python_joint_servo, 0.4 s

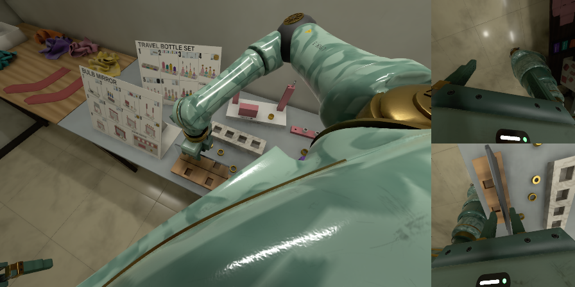R joints 85 37 -110 124 96 -87 86, 320 -132 171, -1 0 -100, 51 -86 -1, 28. L joints -38 81 18 131 96 -91 66, 270 398 187, 0 -1 -100, 0 -100 1, 110. Torso joints 438. Base. Head -35 60. Camera 90 -38 658, 41 -29 -87, -57 -82 0
right.servo_j([1.482, 0.646, -1.922, 2.169, 1.670, -1.520, 1.504])
right.gripper.move(0.028)
left.servo_j([-0.670, 1.417, 0.319, 2.280, 1.681, -1.592, 1.145])
left.gripper.move(0.110)
torso.move(0.438)
base.move(0.000, 0.000, 0.000)
head.move(-0.610, 1.047)

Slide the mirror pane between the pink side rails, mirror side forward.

right.servo_j([1.404, 0.633, -1.938, 2.111, 1.577, -1.479, 1.474])
